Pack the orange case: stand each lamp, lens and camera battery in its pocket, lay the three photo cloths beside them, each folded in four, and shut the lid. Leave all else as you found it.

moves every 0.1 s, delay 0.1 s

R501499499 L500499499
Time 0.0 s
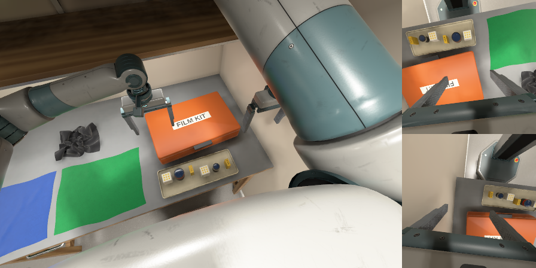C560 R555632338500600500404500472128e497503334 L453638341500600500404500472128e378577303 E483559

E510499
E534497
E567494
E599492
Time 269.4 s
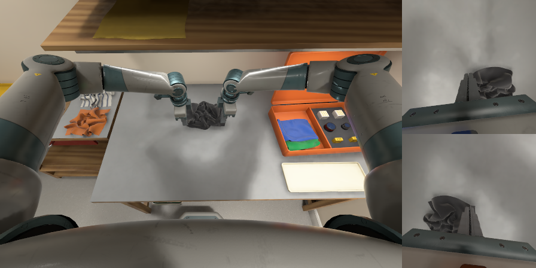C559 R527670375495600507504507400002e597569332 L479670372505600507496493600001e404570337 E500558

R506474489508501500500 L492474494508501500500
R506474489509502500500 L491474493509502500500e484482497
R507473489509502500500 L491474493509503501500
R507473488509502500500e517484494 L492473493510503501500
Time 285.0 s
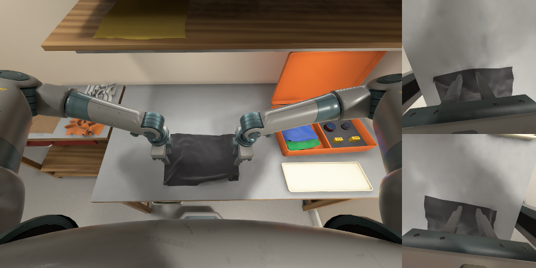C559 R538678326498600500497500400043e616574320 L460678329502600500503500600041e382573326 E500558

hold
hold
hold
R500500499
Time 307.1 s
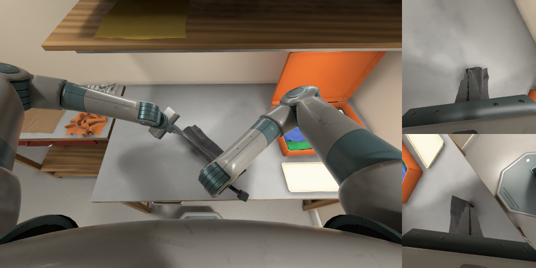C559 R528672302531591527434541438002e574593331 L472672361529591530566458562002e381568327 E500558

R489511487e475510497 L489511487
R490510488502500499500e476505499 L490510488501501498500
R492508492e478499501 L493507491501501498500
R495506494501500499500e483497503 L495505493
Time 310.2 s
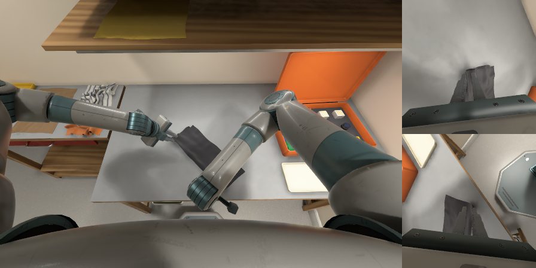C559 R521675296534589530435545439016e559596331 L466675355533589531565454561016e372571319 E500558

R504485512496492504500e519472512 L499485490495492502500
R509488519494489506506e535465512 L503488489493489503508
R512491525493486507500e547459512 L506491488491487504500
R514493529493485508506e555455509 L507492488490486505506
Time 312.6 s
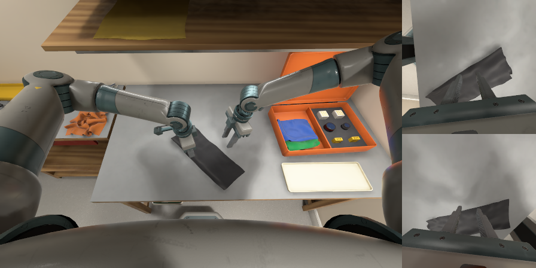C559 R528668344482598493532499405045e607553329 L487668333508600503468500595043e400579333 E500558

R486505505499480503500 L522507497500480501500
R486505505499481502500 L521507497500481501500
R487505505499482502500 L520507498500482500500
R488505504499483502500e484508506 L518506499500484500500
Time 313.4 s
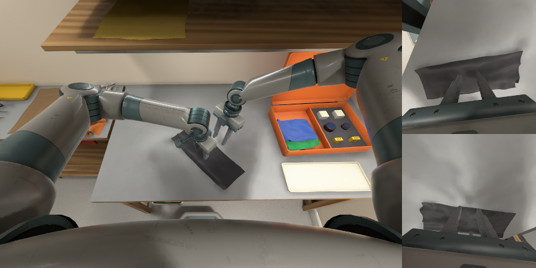C559 R520672348482597483568500426045e598558333 L500673331505600504433500574043e413589333 E500558

hold
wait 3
R499499498
hold
hold
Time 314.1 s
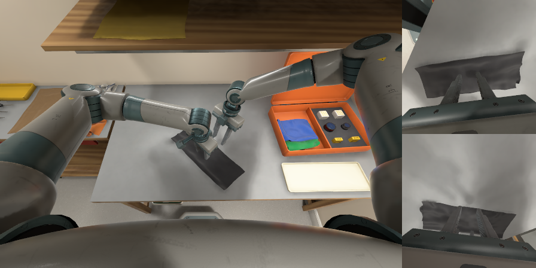C559 R519672348482597483569500427045e597559334 L501673331506600505432500573043e414590333 E500558

hold
L500501500
L500505500500500501500
L501509500
L501512500
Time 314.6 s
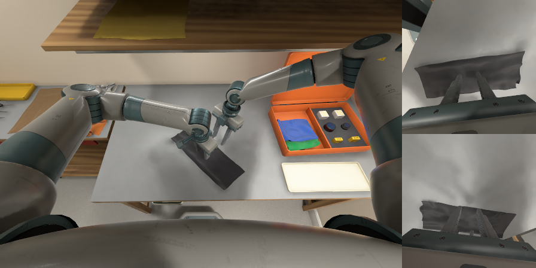C559 R519672348482597483569500427045e597559334 L501674331505600505432500573043e414590333 E500558

L501513501500499501500
L501513501
L501511500
L500509499
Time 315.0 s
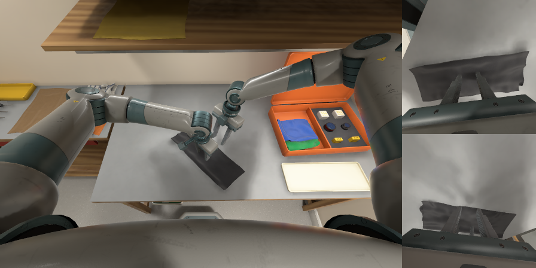C559 R519672348482597483569500427045e597559334 L501678332504600504431500573043e416593332 E500558

L500507499
L499505499
L500503499e502499501
L499502499
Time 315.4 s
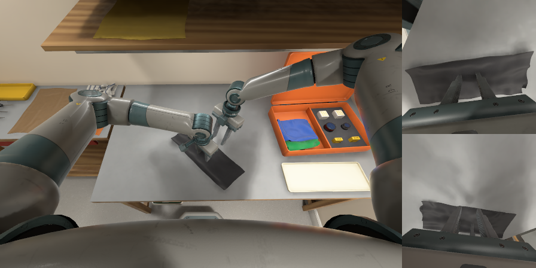C559 R519672348482597483569500427045e597559334 L501681332504600504431499572043e416594331 E500558

L499500498500500500497
L497500497
L496500496
L495500495
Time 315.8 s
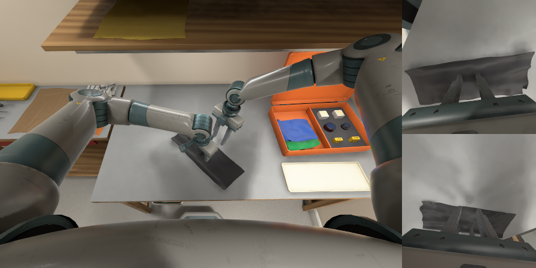C559 R519672348482597483569500427045e597559334 L501682332504600504431500573040e416594332 E500558

L495500495
L495500495
L496500495500500500503
L496500495
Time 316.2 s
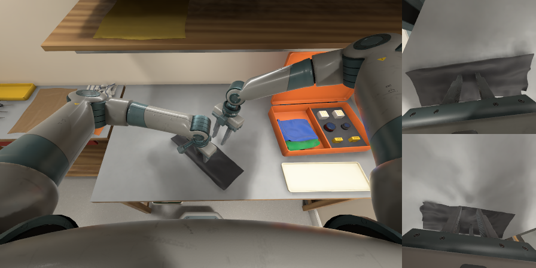C559 R519672348482597483569500427045e597559334 L500682331504600504431500572040e415594331 E500558

L496500495
L497500496500501500497
hold
hold
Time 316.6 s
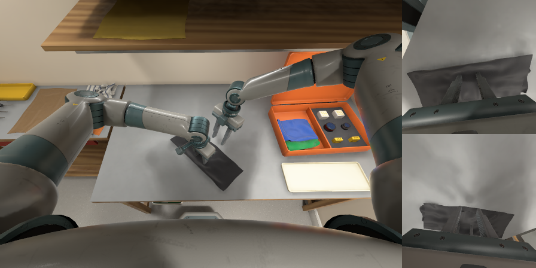C559 R519672348482597483569500427045e597559334 L498682329504600504431500573040e413594331 E500558

L499500499
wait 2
L499500499500500500503
hold
L499500499500500500497
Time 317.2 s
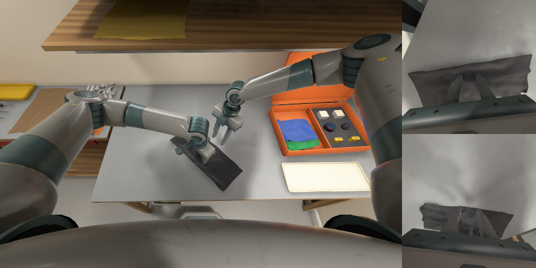C559 R519672348482597483569500427045e597559334 L498682329504600504432500573040e413594331 E500558

hold
hold
R499500499 L499499499500500500509
R497501498 L499497499
R495503495 L500495499
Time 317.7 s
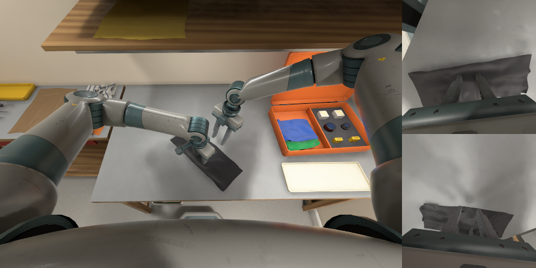C559 R519672348482597483569500427045e597559334 L498682329504600504432500573042e413594331 E500558

R494504493501500499500 L500492499
R493505492 L500491499
R492506492501500499500 L499490499
R491506492501500499500 L498491498
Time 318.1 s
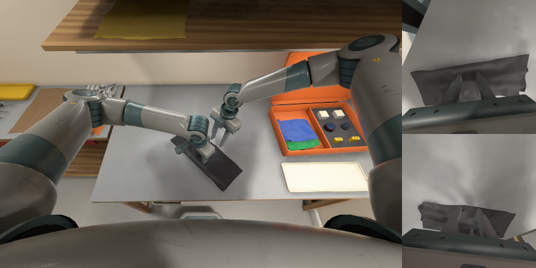C559 R517674346483597484569500427045e595559334 L498679329504600504432500573042e413593331 E500558

R491507492 L496492496
R492507493 L493494493
R494507494 L491496491
R495506495 L490498490
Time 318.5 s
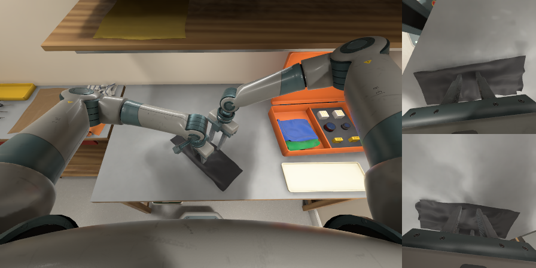C559 R514676344484597484569500427045e592561335 L497677328504600504432500573042e412592332 E500558

R495505495 L489499490
R496503496 L491499492
R497502497 L493499494
hold
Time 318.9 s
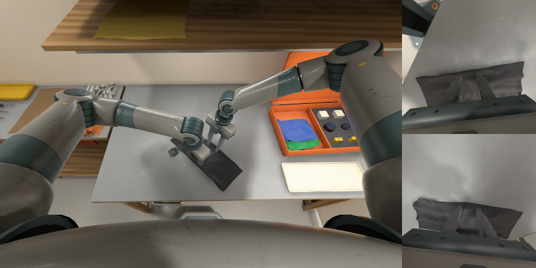C559 R513678343484597484569500427045e591563336 L493677325504600504432500573042e408592331 E500558

hold
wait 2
R500500499 L500500498
L500501498
R500501499 L500503498
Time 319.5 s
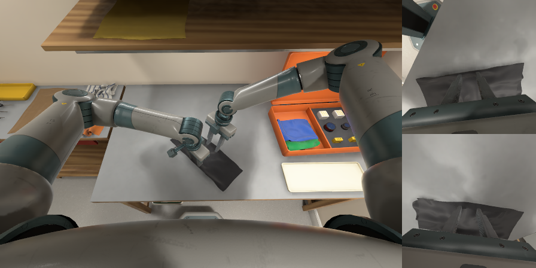C559 R513679343483597484569500427045e590563336 L492677325504600504432500573042e407592330 E500558

R500502498 L500504499
R500503498 L499505499
R500504498 L499506499500499501500
R499504499 L499507498
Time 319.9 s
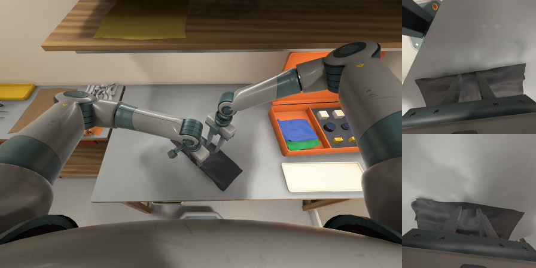C559 R513680343483597484569500427045e590564336 L492678324504600504432500573042e407593330 E500558

R499503499501500500497 L500507498
R500503499e496501501 L499507499500500500500
R500503498 L499506499
L499504498
